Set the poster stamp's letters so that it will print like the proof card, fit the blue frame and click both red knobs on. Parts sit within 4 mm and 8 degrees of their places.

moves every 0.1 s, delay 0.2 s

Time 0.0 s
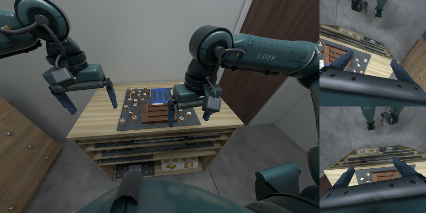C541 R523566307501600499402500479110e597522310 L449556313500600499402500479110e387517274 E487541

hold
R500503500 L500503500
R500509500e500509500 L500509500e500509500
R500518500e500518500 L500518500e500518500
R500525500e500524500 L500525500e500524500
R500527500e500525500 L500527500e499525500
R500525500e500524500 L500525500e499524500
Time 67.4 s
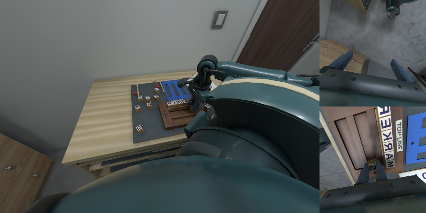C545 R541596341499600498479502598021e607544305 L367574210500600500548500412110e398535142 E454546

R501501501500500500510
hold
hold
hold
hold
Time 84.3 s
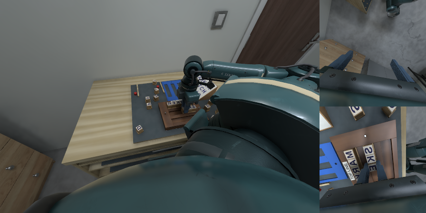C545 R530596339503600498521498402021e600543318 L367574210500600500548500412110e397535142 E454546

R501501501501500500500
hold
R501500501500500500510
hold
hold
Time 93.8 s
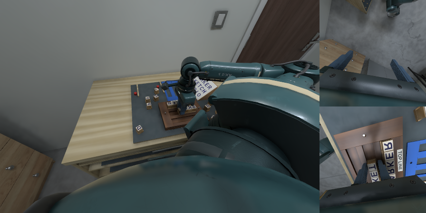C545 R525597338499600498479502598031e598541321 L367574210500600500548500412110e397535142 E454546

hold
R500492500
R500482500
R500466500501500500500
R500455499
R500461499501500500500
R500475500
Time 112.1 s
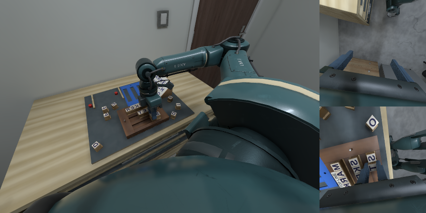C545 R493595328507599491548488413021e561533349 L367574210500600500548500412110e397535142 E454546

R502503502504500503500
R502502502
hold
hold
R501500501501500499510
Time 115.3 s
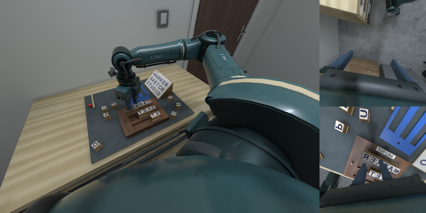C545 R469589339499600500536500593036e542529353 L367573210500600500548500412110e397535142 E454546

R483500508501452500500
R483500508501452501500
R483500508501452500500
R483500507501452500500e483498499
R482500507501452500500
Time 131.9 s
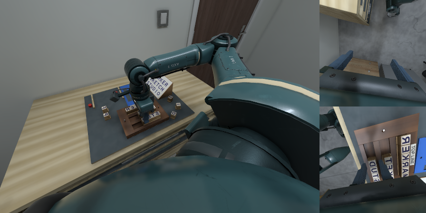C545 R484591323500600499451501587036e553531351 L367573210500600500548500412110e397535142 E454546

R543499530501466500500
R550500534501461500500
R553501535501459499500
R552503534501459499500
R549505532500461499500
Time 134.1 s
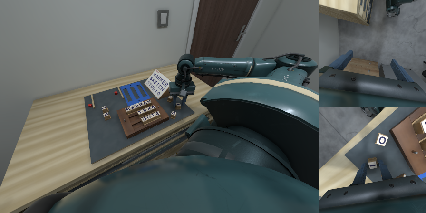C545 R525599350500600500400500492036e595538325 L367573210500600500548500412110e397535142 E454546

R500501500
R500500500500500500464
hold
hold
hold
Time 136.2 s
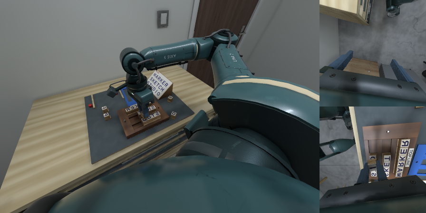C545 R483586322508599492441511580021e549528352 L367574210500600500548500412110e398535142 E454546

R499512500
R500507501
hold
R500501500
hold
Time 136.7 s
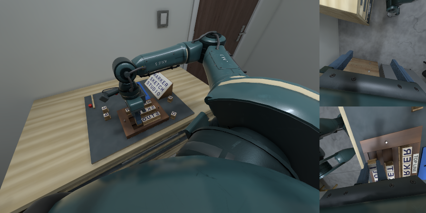C545 R477591319506599489452512587021e543530353 L367574210500600500548500412110e397535142 E454546

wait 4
R501504501
R502507502500500499500
R502508502
R501508501
R499505501
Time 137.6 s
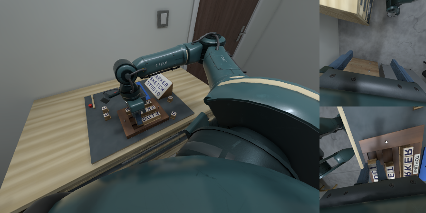C545 R478593319507599489452513587021e543531353 L367574210500600500548500412110e397535142 E454546

R499503501501500500500
R499503501506500503500
R500504500510500506500
R501504501508500505500
R502503502504500502500
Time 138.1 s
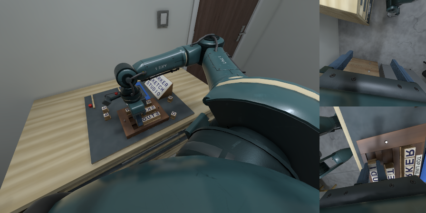C545 R478596320506600492452509587021e543532353 L367574210500600500548500412110e397535142 E454546

R502502502
hold
hold
R501501501500500500510
hold
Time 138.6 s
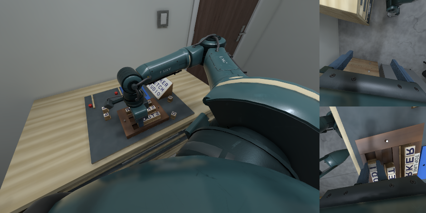C545 R479597320501600500451501587021e544532353 L367574210500600500548500412110e397535142 E454546

hold
hold
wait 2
R500497500500500500505
R500492500
R503486501500502500500e505492499
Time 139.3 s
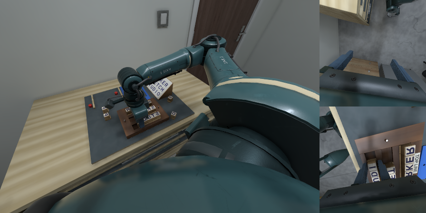C545 R479597320501600500451501587031e545532353 L367574210500600500548500412110e397535142 E454546

R508482504500506500500e510490497
R520485510500515500500
R534491515500525500500
R547496520500533500500
R554499522500538501500
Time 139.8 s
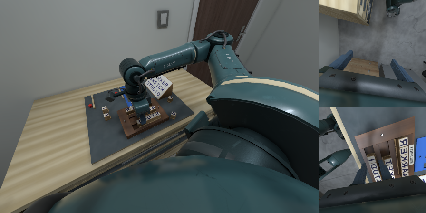C545 R483590322501600500461500592036e551529352 L367574210500600500548500412110e398535142 E454546

R556503522500540501500
R554506520500538500500
R543509515500530499500
R530511510500521500500
R515509505501511500500
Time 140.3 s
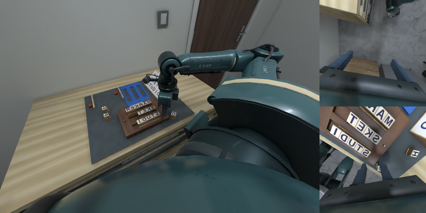C545 R506590331500600500519501598036e584536336 L367574210500600500548500412110e397535142 E454546

R506505502
R501502500500501499500
R500501500
hold
hold
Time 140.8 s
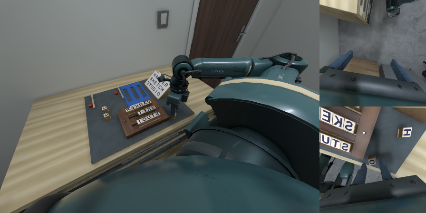C545 R517594335500600500545500589036e592538329 L367574210500600500548500412110e397535142 E454546

hold
R499506501
R499512502
R500516502
R500516501
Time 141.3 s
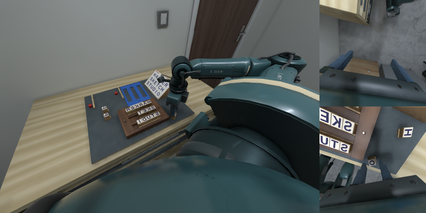C545 R517596335500600500545500589036e592538329 L367574210500600500548500412110e397535142 E454546

R500512500
R500508500
hold
hold
hold
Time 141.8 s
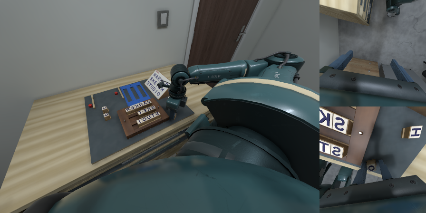C545 R517602335500600500545500589036e591538330 L367574210500600500548500412110e397535142 E454546

R500500500500500500464
hold
hold
hold
hold
hold
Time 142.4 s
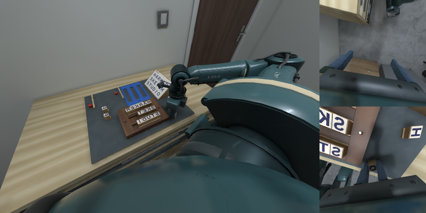C545 R517602335500600500545500589021e591538330 L367574210500600500548500412110e397535142 E454546

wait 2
R500496500
R500491500
R500480500
R498470499500498500500
R490467496499494500500
R479471492499488501500
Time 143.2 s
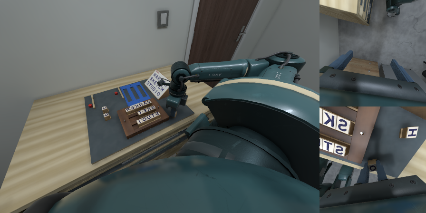C545 R517599335500600500545500589021e592538329 L367574210500600500548500412110e397535142 E454546

R463482486497478501500
R450492481496470501500e448484538 Le500500501
R443498478496466500500
R443499476496464500500
R444501473495464500500
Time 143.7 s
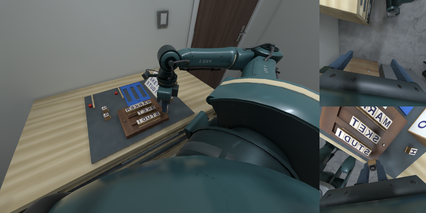C545 R503586330500600496516504599021e577534341 L367574210500600500548500412110e397535142 E454546

R448501474495467500500
R460503480497475500500e446494508
R473507486498483500500e462497503
R487511493499491500500
R495514498
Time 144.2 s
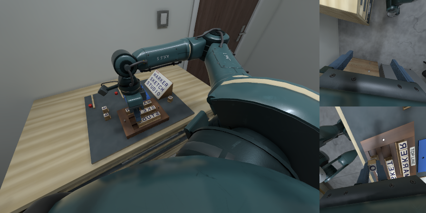C545 R476586318505599490459511590021e543528353 L367574210500600500548500412110e398535142 E454546

R499511501
R500506500
hold
R501501500
hold
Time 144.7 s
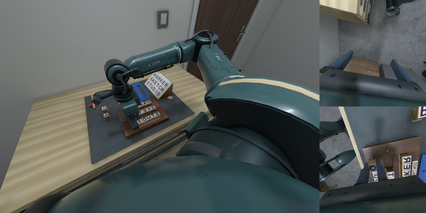C545 R473591316506599489451512587021e537529353 L367574210500600500548500412110e397535142 E454546

hold
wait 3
R501502501501500500500
R502504502
R502505501501500500500
R501505501
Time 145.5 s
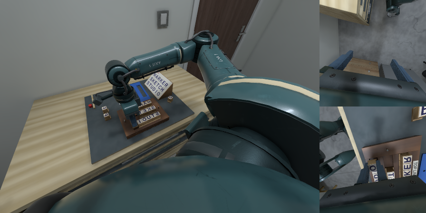C545 R473592316506599490452512587021e537530353 L367574210500600500548500412110e397535142 E454546

R500506500
R500506500
R499505501
R499503502501500500500
R500503501505500503500
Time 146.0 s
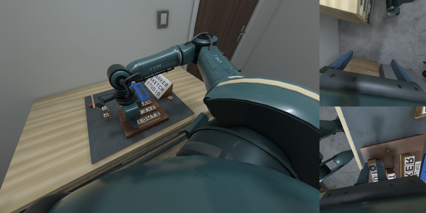C545 R474595317506599491452511587021e537531353 L367574210500600500548500412110e397535142 E454546

R500504500509500506500
R500504500508500505500
R500503500504500502500
R500502500
hold
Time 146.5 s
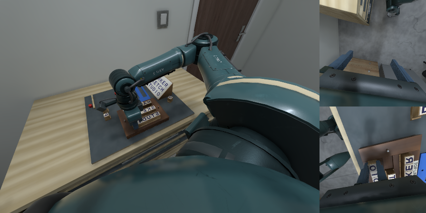C545 R473597317500600501451499587021e538531353 L367574210500600500548500412110e397535142 E454546

hold
R500500500500500500510
hold
hold
hold
hold
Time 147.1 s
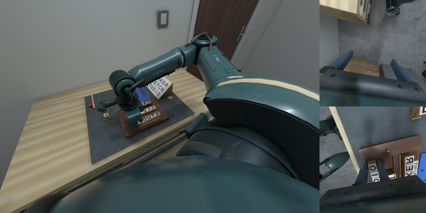C545 R474597317500600501451499587027e538531353 L367574210500600500548500412110e397535142 E454546

hold
R500493500
R500482500
R500465500
R500454499499500500500e504478497
R500460499e504480497
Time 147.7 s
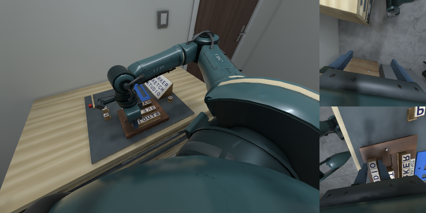C545 R474594317500600501451499587031e538530353 L367574210500600500548500412110e397535142 E454546

R500474499499500500500
R500488500
hold
hold
hold
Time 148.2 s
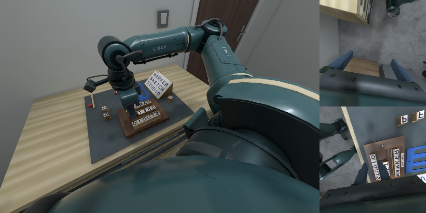C545 R473577317500600500451500587031e540522352 L367573210500600500548500412110e397535142 E454546

hold
B500500501
B498496506
B496490516
B493482527
B490475537
R501500500 B488470544
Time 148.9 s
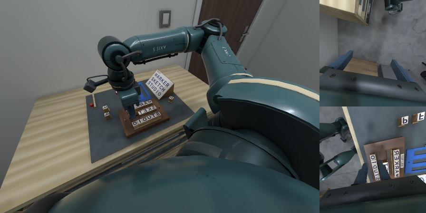C545 R473577317500600500451500587031e540522351 L367573210500600500548500412110e396535143 E454546

B487467549
B487465551
B487466549
B488469546
B490474539
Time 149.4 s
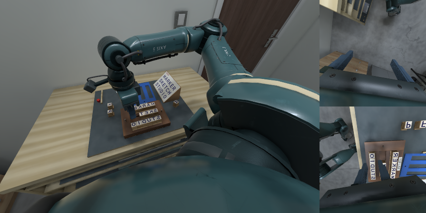C545 R474577317500600500451500587031e540522351 L367573210500600500548500412110e394535143 E454546

B492480530
B495487519
B498495508
hold
hold
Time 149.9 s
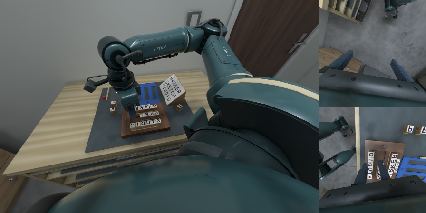C545 R473577317500600500451500587031e539522352 L367573210500600500548500412110e397535142 E454546

R502500504500498500505 B500499501
R506500511500496500500
R512500526500491500500
R518500540500486500500
R523500551500482500500
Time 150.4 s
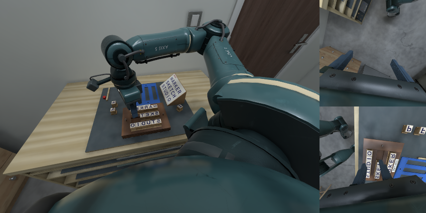C545 R475577320500600500447500585036e541523352 L367573210500600500548500412110e397535142 E454546

R526500557501479500500
R527500559501478500500
R527500559501478499500
R528500559500478499500e521504492
R527499559500478499500e517500493
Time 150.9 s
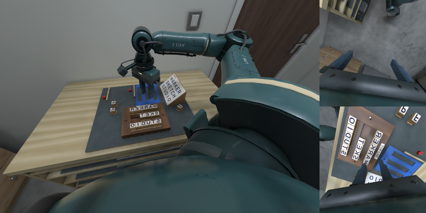C545 R488577347499600500422500562036e561529349 L367573210500600500548500412110e397535142 E454546

R527499559501478500500
R526500559501478500500
R527500560501477500500
R526500559501478500500
R526500558501478499500
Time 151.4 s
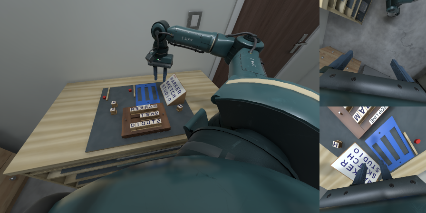C545 R502577379500600499404500527036e569531346 L367573210500600500548500412110e397535142 E454546

R525500558501478499500
R523504553501480500500
R519511546501482500500
R512521531501488500500
R505529517501494499500
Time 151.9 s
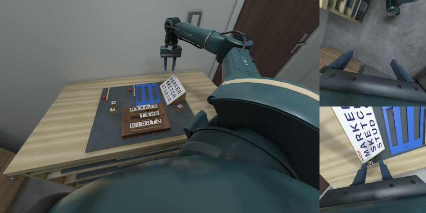C545 R516578408500600499400500490036e562531348 L367573210500600500548500412110e397535142 E454546

R501531507501497499500
R499528502501499500500
R499519500
R499510500
R499504500
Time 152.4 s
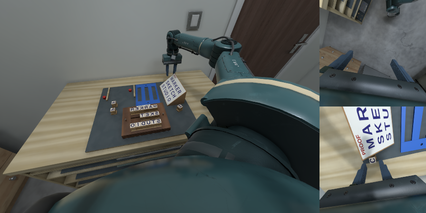C545 R519592414500600499402500481036e557535350 L367573210500600500548500412110e397535142 E454546

hold
hold
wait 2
R500506500
R500513500e500500500 Le499500500
R500517500
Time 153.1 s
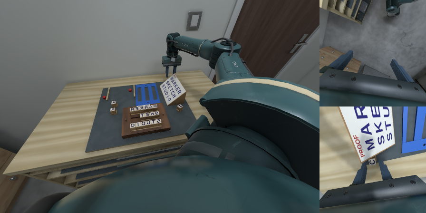C545 R518594414500600500402500481036e557535350 L367573210500600500548500412110e397535142 E454546

R500515500
R500512500
R500508500
hold
hold
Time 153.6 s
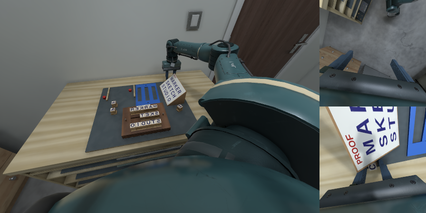C545 R518602414500600500402500482036e557537350 L367573210500600500548500412110e397535142 E454546

R500500500500500500464
hold
hold
hold
hold
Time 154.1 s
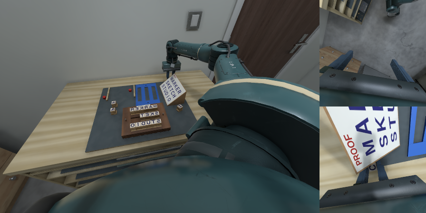C545 R518602414500600500402500482022e556537351 L367573210500600500548500412110e397535142 E454546

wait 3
R500496500
R500490500
R500476500
R500464499
R500455499
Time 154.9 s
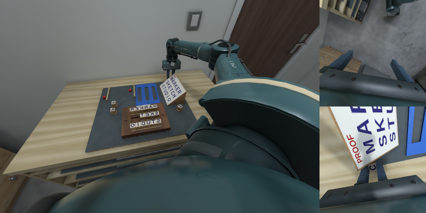C545 R518599414500600500402500481021e557537350 L367573210500600500548500412110e397535142 E454546

R499454496500502500500
R493463486500507499500
R487476474500513499500
R479488460500520499500
R473496449499527498500
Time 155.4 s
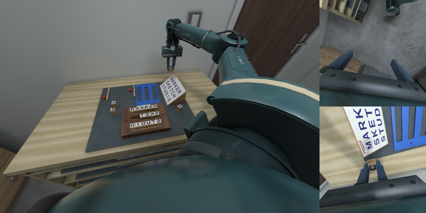C545 R516578410501600500401501488021e559531350 L367573210500600500548500412110e397535142 E454546

R470500442499530498500
R469501441499530498500e504497498
R469502440498531498500
R469501440497531499500
R468501439497530499500
